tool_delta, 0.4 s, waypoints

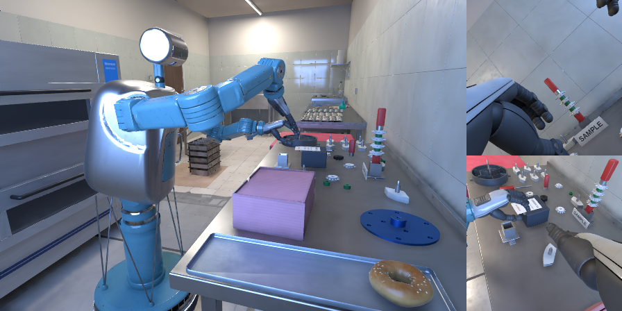R 121 153 959, -41 85 33, 89 28 37, 29, tips 56 104 74, 27 143 97, 4 153 102. L 257 240 1173, 73 64 -23, -61 77 19, 26, tips 15 -26 125, 21 -67 125, 4 -68 125. Base. Camera 380, 0 26 97, 100 2 0

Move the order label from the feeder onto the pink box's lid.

R499500500500500500499t500500500m500500500 L501500500500500500501t500500499i500500500m500500500 B510568525
